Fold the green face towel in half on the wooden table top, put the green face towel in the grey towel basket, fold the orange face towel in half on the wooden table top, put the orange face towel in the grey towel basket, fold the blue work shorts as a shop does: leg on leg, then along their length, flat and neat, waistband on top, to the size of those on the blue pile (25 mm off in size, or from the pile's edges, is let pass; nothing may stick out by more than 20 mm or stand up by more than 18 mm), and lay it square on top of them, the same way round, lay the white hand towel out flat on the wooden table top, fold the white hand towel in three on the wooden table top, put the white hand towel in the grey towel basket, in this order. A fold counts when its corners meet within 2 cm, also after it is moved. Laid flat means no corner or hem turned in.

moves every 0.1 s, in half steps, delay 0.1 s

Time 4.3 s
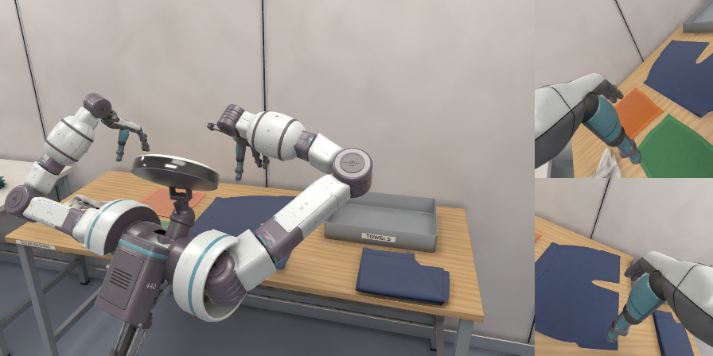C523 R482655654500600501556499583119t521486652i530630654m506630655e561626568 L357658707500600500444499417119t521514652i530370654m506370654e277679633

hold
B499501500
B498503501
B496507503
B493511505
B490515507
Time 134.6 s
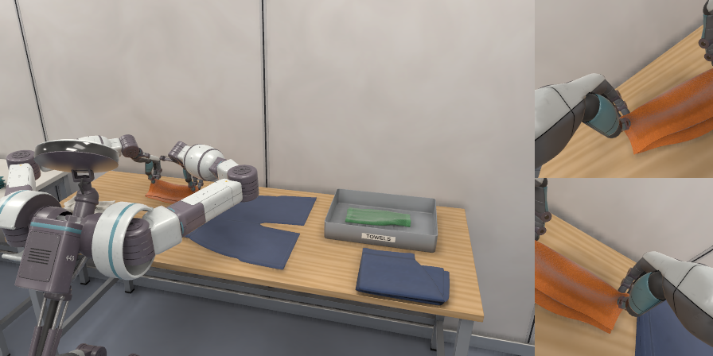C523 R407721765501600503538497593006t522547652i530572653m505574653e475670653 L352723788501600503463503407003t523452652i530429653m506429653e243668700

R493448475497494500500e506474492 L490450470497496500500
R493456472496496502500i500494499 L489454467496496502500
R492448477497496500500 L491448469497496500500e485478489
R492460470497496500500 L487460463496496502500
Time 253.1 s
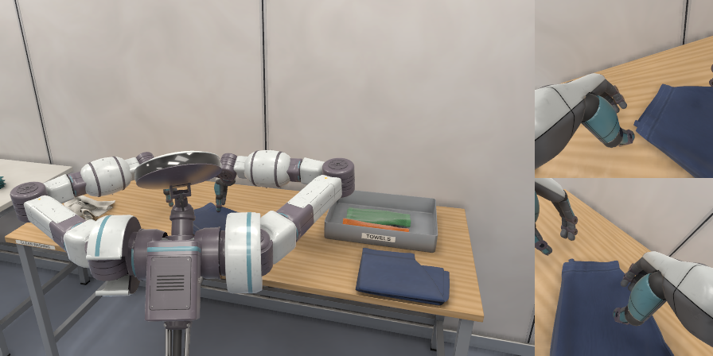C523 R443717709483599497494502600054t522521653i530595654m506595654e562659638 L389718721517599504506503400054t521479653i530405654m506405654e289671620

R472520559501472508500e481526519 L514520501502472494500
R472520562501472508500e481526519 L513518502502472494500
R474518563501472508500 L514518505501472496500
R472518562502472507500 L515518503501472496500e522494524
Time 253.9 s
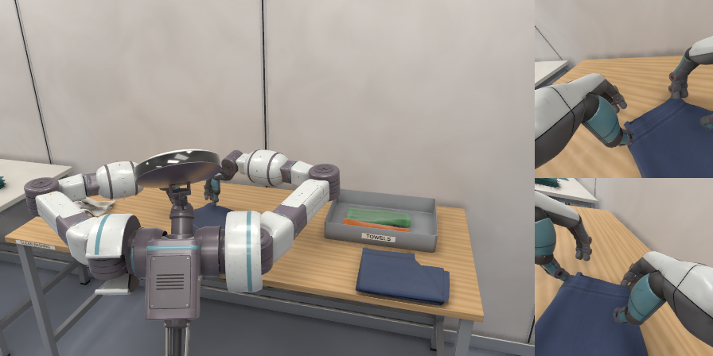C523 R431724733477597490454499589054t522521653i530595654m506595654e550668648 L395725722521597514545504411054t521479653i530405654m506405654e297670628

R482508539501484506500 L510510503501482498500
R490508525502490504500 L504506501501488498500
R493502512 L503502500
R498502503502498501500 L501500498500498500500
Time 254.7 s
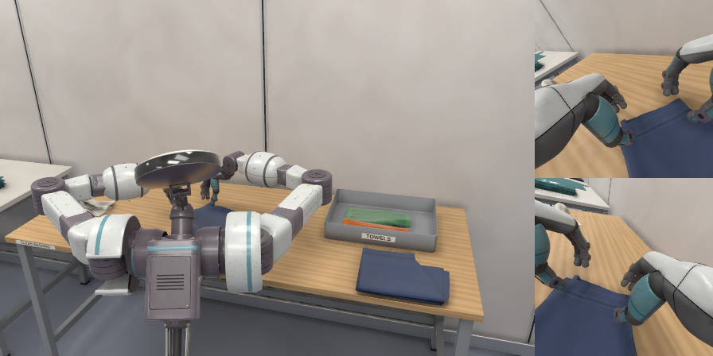C523 R427726741476596488445496583054t522521653i530595654m506595654e544675652 L397727723521596518556503417054t521479653i530405654m506405654e301671632

R499518502 L500518500
R499522502 L499522502
R500526503e499504502 L499526502
R499526502 L500526500
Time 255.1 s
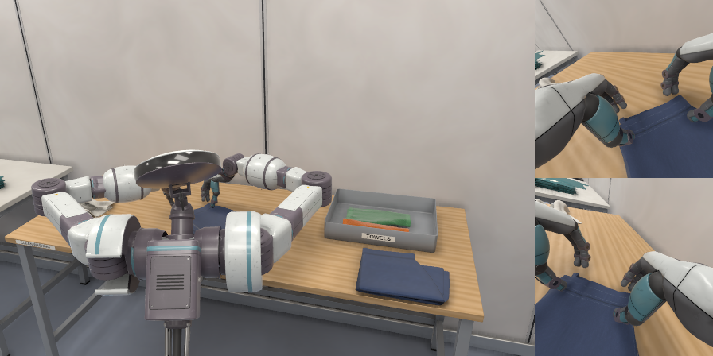C523 R427730741476596488445496583054t522521653i530595654m506595654e543677652 L397731723521596517555503417054t521479653i530405654m506405654e301672632

R499522502 L500522500
R498516503 L500516500
R499514502 L500514500
R499512502 L500510500
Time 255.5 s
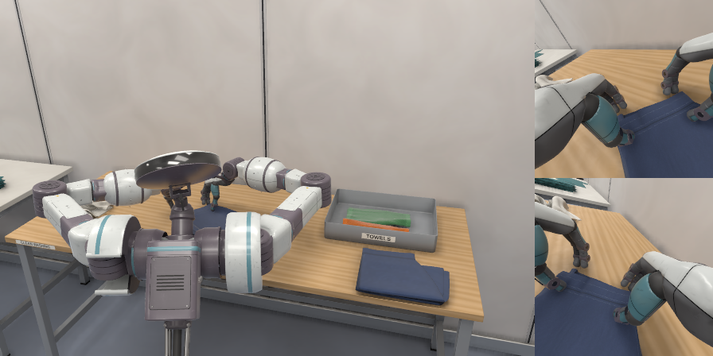C523 R427734741476596488445496583054t522521653i530595654m506595654e543678652 L396736723521596518555503417054t521479653i530405654m506405654e301674632

L500506500
hold
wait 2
R500504500t499499500 L500504500t500501500
R500506500 L500506500
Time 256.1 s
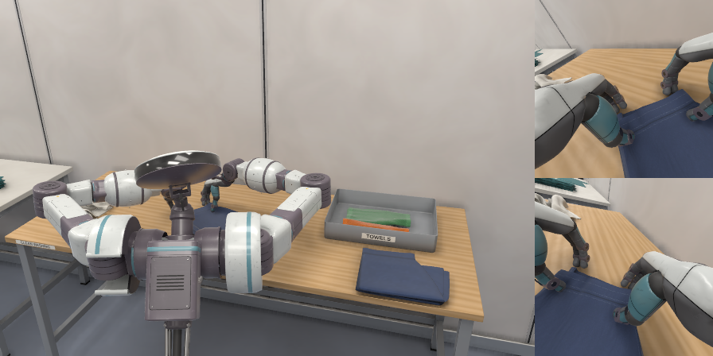C523 R427735742476596488445496583054t522521653i530595654m506595654e543679652 L396737723521596518555503417054t521479653i530405654m506405654e301674632

R500508500 L500508500
L502508501t500501500
R500510500
Rt499499501
L499506502
hold
R500510500498500499500
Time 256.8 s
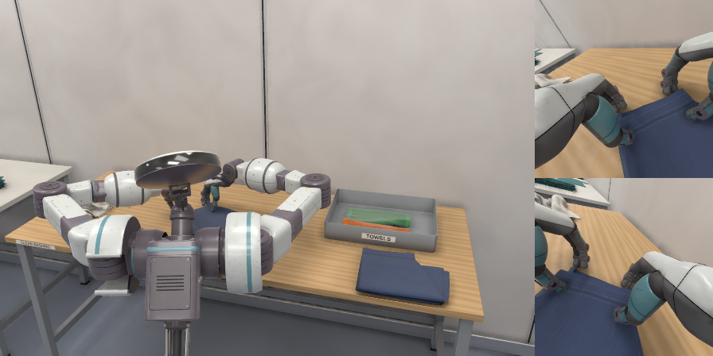C523 R427736742476596488445496583054t522521653i530595654m506595654e543679652 L397737723521596517555503417054t522479653i530405654m506405654e301675632

R500508500497500498500 L500508503498500499500
R500508500497500498500t499500500i500499500m500498500 L500508503497500498500t500499500i500501500m500502500
R500508500497500498500t500503499m500499500 L500508500t500498500m500501500
R502510497t500507499i500496500m500498500 L502508497t500493500i500504500m500502500
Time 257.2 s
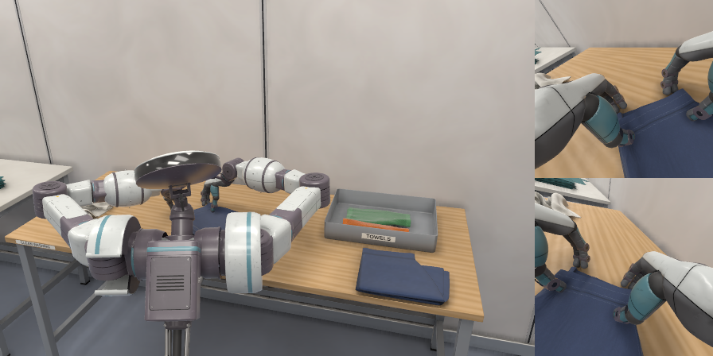C523 R427735742477596487445498583054t521521654i530595654m506596654e542679653 L396737723522596516555502417054t522479653i530405654m506405654e301675632

R504510495t501512498i500493499m500496499 L504508495t500488498i500507499m500504499
R504510495t501517497i500490499m500494499 L504508495t500488498i500507499m500505499
R504508495t501515497i500491498m500493499 L504508498t500487498i500508499m500506500
R504508495t500511498i500493499m500494500 L502506497t500488498i500507499m500506500e500508500
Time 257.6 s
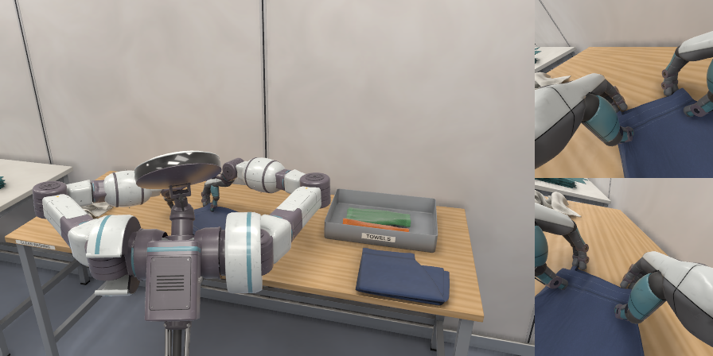C523 R427736741477596487445498583039t522531652i530588654m506593653e542679653 L397737722522596516555501417041t522471652i530411654m506408653e301675632

R504506495t500507499i500495499m500494500 L502506497t500490498i500507499m500506500e500508500
R504506495t500505499i500496500m500494500 L502506497t500492498i500506499m500506499e500506500
R504506495t500505499i500496500m500494500 L504506495t500494499i500505499m500506499
R504506495t500505499i500495500m500495500 L504506495498500499500t500494500i500504500m500506500
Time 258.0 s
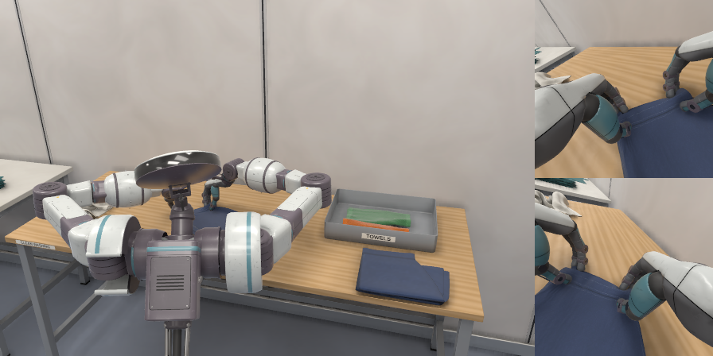C523 R428736740477596487445498583022t523542650i530581653m506587653e543678652 L397738721522596516555502417024t523460650i530419653m506413653e301675632

R504506495m500495500 L502504497t500495500i500503500
R504506495t500505499i500496499m500495500 L502504497t500495499i500504500m500505500
R505506496t500505499i500496499m500495500 L504506495t500494499i500505500m500505500
R505506496i500496499 Li500505499m500505499
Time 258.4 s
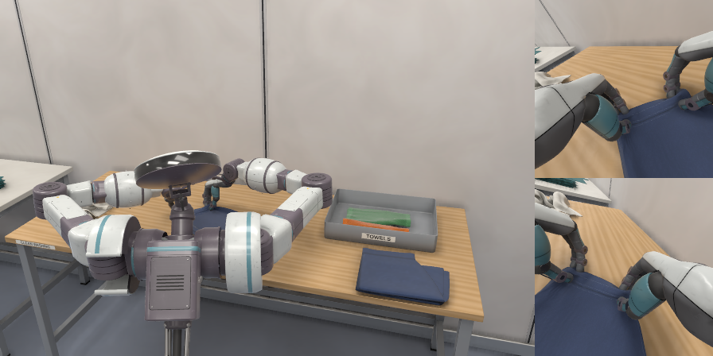C523 R428736739477596487445498583015t523545650i530578653m506584653e544678652 L398738720522596516555501417016t523456651i530423653m506417653e301675632

Rt500504499i500496499m500496499 L504504498m500504500
Rt500503500 Lt499498500i500503499
Rt499501500i500499500 Lt499501501i500501501m500502501
R501506498t499499501i500500501m500498500 Lt499503501i500499501
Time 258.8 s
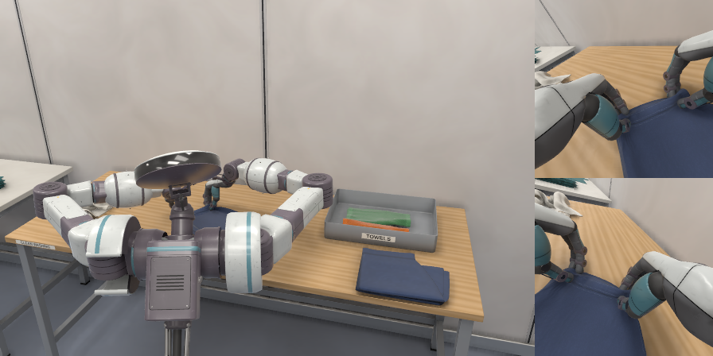C523 R429736739477596487445498583011t523547650i530575652m506581653e545678651 L399738720522596516555501417011t523455651i530425653m506421653e301675632

Rt499498501i500501501 Lt499503501
L500506500
Rm500497500
Rt499499500
Rt499497501i500502501m500498501 Lt499502501
Rt499496501 Lt499503501i500499501
Rt500498501
Rt500502500i500499500m500498500 Lt500503501i500498501m500500501
R502508497t500505499i500497499m500497499 L501506498i499500500
Rt500510497i499493498m500495499 L502508497t500501500i500501499m500499500
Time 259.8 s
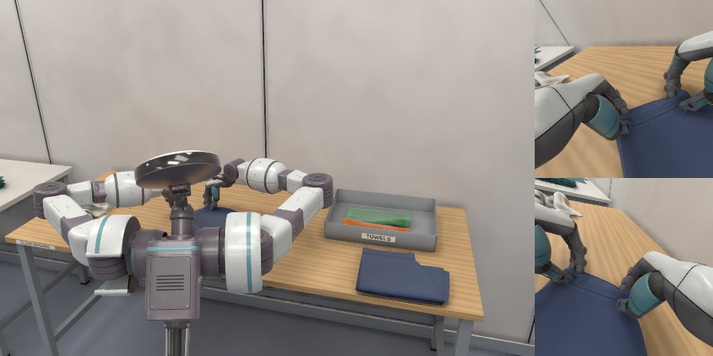C523 R429736739477597487445498583016t522542652i530577654m506580654e545678651 L398737720522596516555501417015t522458652i530423655m506422654e301675632

R502510497t501511497i499492498m500494499 Lt500495499i500505499m500501500
Rt501510497 L504508498t500489497i500508498m500503499
R502508497 Lt501486496i500510497m500505499
R502510497t500508497i500494498m500495498 L502508497
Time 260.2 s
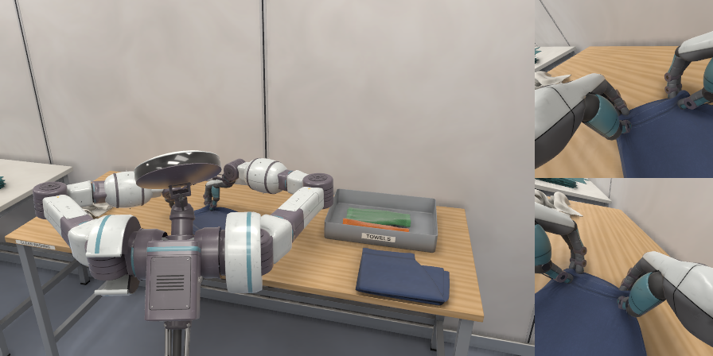C523 R429736738477596487445498583007t522548651i529573653m506578654e545678651 L399737719522596516555501417012t522456652i530426654m506422654e301675632

Rm500496499 Lm500504499
R502508497t500507498 L501508498
R504508495 L501508498i499507498e502488501
L502508497
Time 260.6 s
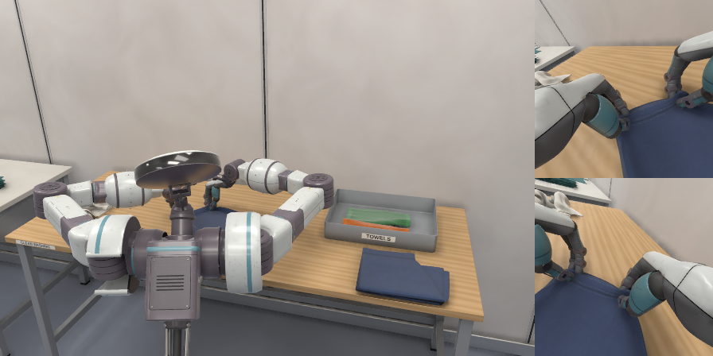C523 R429736738477596487445498583005t523550650i530572653m506576653e545678651 L399738719522596516555501417005t522451651i530428653m506423653e301675632

Rt500507498i500494498m500496499 Lt501492498
R503510500 Lm500504500
Lm500504499
Lt501492497i500508497
Lm500504499
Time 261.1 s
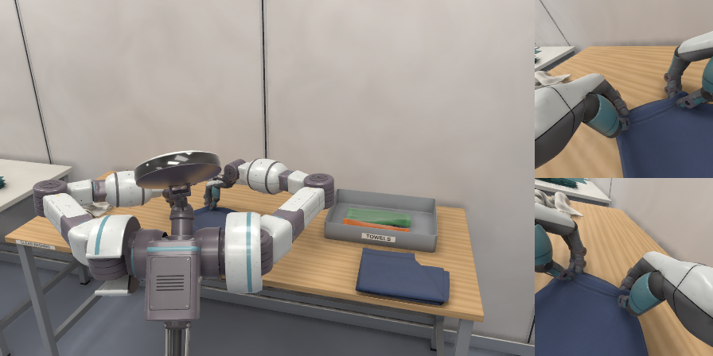C523 R429736737477596487445498583004t523550651i530572653m506576653e546679651 L399738719522596516555501417004t522451651i530428654m506424653e301673632

hold
Lm500504499
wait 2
R503504500 L501502498
R504498498 L502496497
R504488495t500508497 L502486497
R504478495m500496499e505482496 L502476497t501495498i499506498m500503499
R504472495t500505499i500495499 L504470495t501500500i499503499m500501500
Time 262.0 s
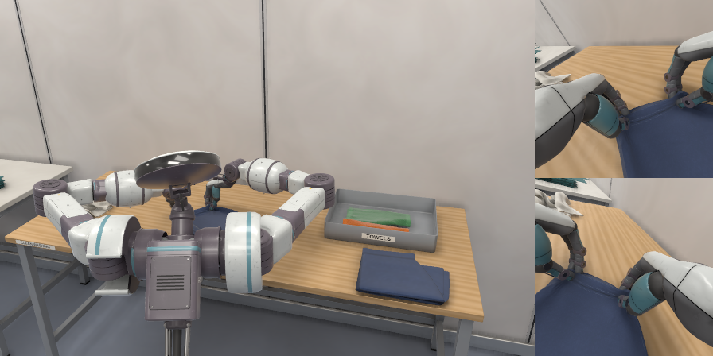C523 R430735737477596486445499583003t523550651i530572653m506575653e546678650 L400736718522596516555501417002t521450650i530429653m506425653e301672632

R505472494t499500500i500498500m500499500 L503470492t501502501i499502500m500500501
R506476495t499499501i500499500 L505472494t501501501
R506474495i500498500 L505474494
R506474492t500501500 L506476492t501497499
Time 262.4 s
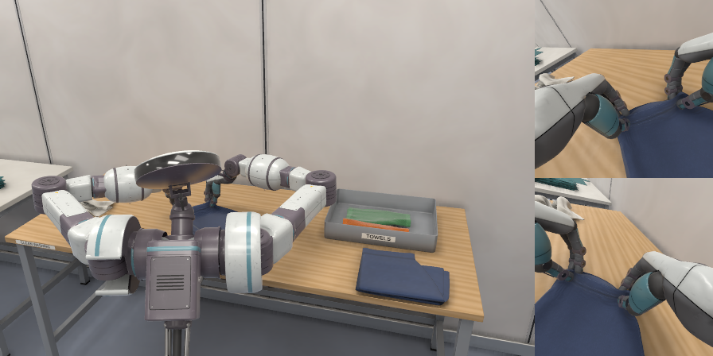C523 R431729736477596486445499583004t522549651i530572654m506575654e548675650 L400730717522596516555501417006t521453652i529429654m506424654e301669632

R505474489m500498500 L504476491t501497499i500503499m500502499e498496499
R504476491t500503499 L504476491
R506480492e506484495 L504480491
R505484494i500498499 L506482495
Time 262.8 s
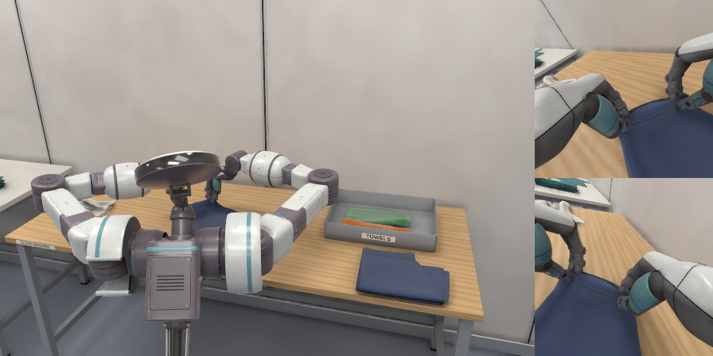C523 R432724734477596486445499583004t522548652i530571654m506574654e549673649 L401726715522596516555501417005t522453652i529429654m506425654e301668632

R504488495 L504488495
hold
L500500500
hold
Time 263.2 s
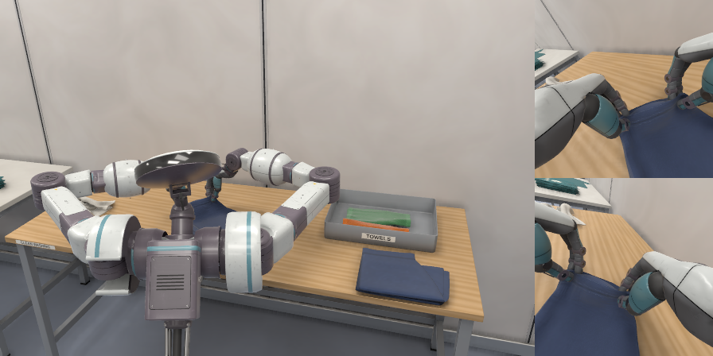C523 R432721733477596486445499583004t522548652i530571653m506574654e550671648 L402723714522596516555501417005t521453652i529429654m506425654e301666632

hold
hold
R499506502 L499506502
R496516505502500501500 L496516505
R496526509 L493526510
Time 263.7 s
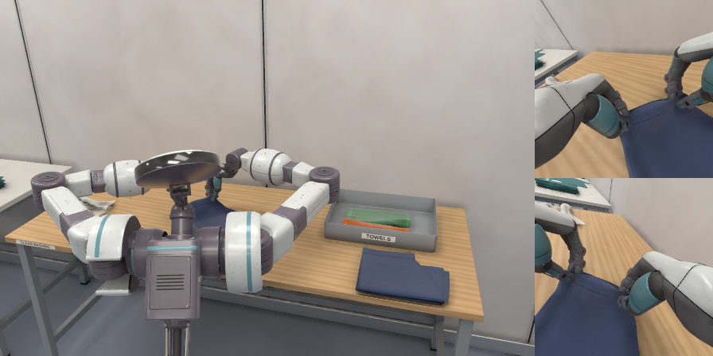C523 R432722733477596486445499583004t522548652i530571653m506574654e550671648 L402723714522596516555501417005t521453652i529429654m506425654e302666632

R495532511503500502500 L492532511e497522500
R492534511505500504500 L492536511
R492536511e495516504 L492536511
R495530511503500502500 L493530512
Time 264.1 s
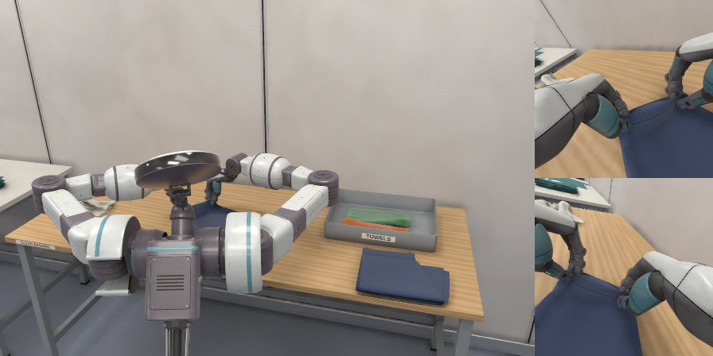C523 R431727735476596488445497583004t522549652i530571653m506574654e549675649 L401729716522596515555501417005t522453652i529429654m506425654e301670632

R494524508 L493528510
R495522506502500501500 L495522506
R496514505502500501500 L496516505
R499508502
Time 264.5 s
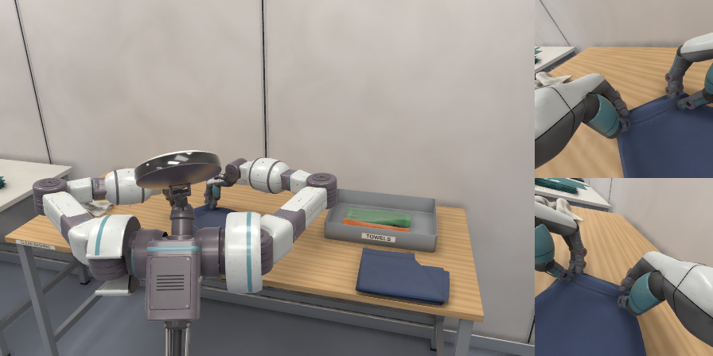C523 R430733737475596489445495583004t522549652i530571653m506574654e548678650 L399735718522596516555501417005t522453651i529429654m506426654e301672632

R500502500
hold
hold
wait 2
R499500502
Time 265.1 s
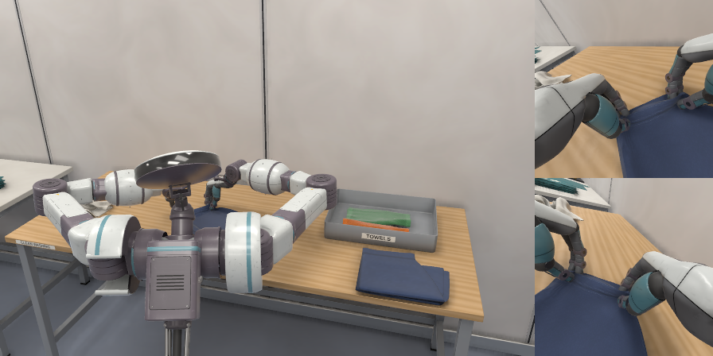C523 R430734737475596490445494583004t522549652i530571653m506574654e548678650 L399736719522596516555501417005t522453651i529429654m506426654e301672632

Rt499500500i499499500
Rt499495501i500502501m500501500
Rt499491501i500505501m500503500
R500500503t499491502i500506501m500504501
Rt500493501m500503500
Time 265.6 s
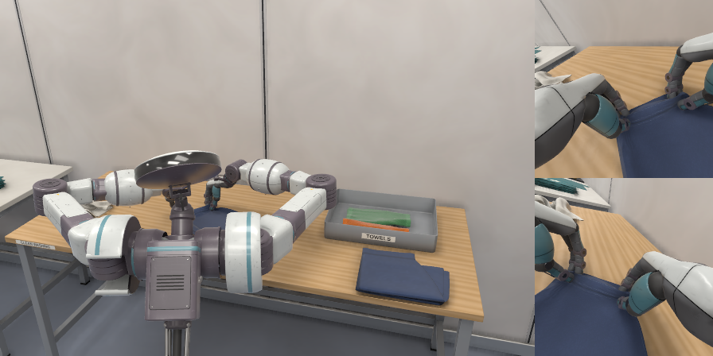C523 R429734737475596490445494583009t521544652i530573654m506574654e548678650 L399736719522596516555501417005t522453651i529429654m506426654e301672632

Rt500497500i500502500
Rt500497500i500503500m500503500
hold
Rt500498500
R499500502
